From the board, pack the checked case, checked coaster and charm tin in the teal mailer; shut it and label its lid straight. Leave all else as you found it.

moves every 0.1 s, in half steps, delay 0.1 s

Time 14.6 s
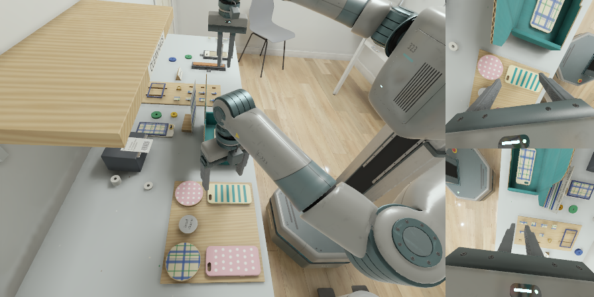C549 R506601445500600500400500496026e564542507 L507636333500600501586500551105e568577273

L440524364498464501500
L440524366498464501500
L440522366498466501500
L440524364499466502500
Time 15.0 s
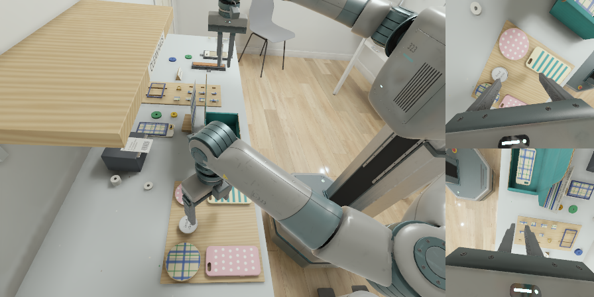C549 R506601445500600500400500496026e564542507 L498640312501600500574499567105e571577268

L440524364499466502500
L442522371499466502500
L459514408499474502500
L478506448
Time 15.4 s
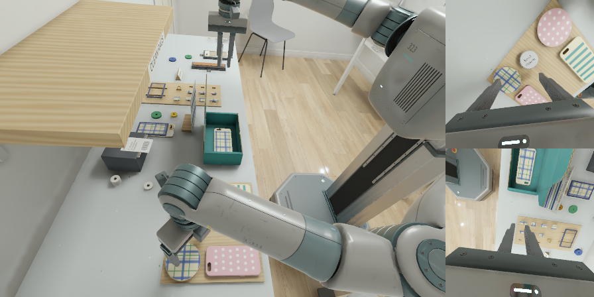C549 R506601444500600501400500496026e564542507 L488645290501600501560499580105e571577269

hold
hold
hold
hold
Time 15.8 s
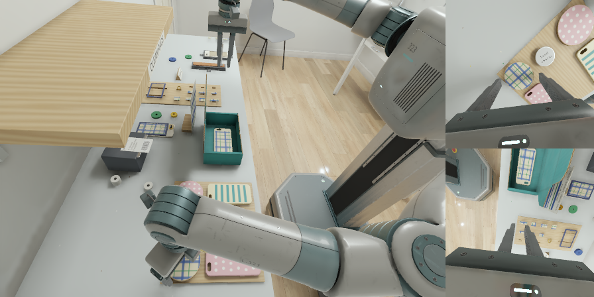C549 R506601445500600501400500496026e564542507 L485646283500600500554500584105e570577269

hold
hold
L501498504
hold
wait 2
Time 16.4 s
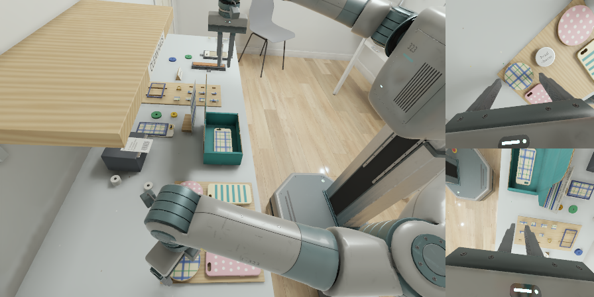C549 R506601445500600501400500496026e564542507 L485646283500600500554500584105e570577270

L501512502
L501528502e488506516
L501534502e487510519
L501528502
L502516499500500500500
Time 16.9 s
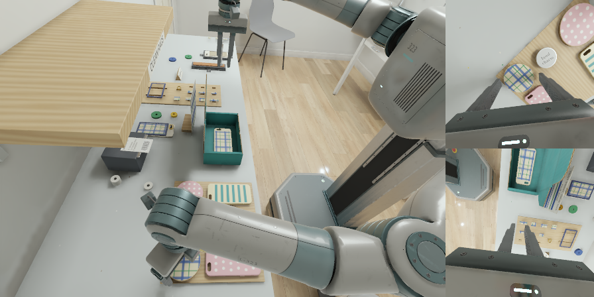C549 R506601445500600501400500496026e564542507 L485648284500600500554500584105e570578271

hold
hold
hold
L502498501500500500479
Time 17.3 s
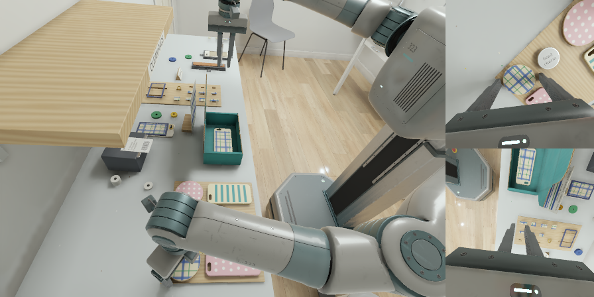C549 R506601445500600501400500496026e564542507 L485652284500600500554500584105e569578271

hold
hold
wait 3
L507458508500498500500
L515422521500496500500
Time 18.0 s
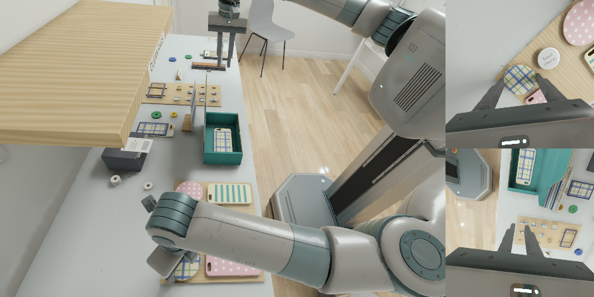C549 R506601445500600501400500496026e564542507 L484652284500600500554500584088e569578271

L528414552500492500500
L546432584500490500500
L560458607500490500500
L565472618501490498500e505506496
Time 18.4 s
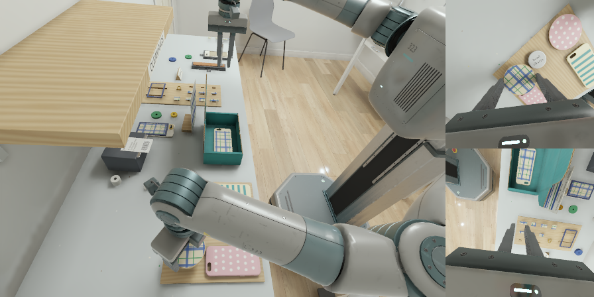C549 R506601444500600501400500496026e564542507 L487642288499600500552500585088e571575268

L567480624501490498500e496506507
L568482626501490498500
L568484628502492499500
L568484628502492499500
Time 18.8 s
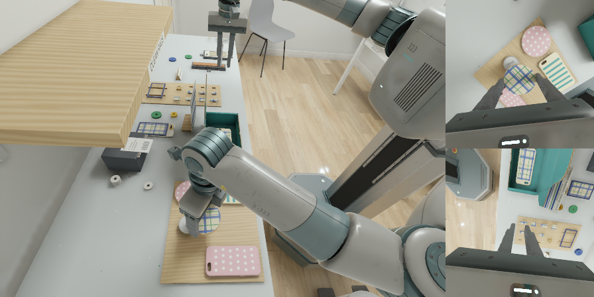C549 R506601445500600500400500496026e564542507 L497637309499600499547501589088e572576267

L564484627501492498500
L560484628501490498500
L550486631501490498500
L541488634500490500500e459508573
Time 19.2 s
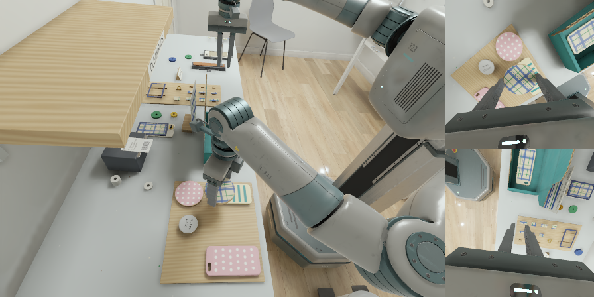C549 R506601445500600501400500496026e564542507 L507635329500600500542500591088e569578272

L529490637500492500500e455502585
L517492639500492500500
L505496639502492499500
L494498640
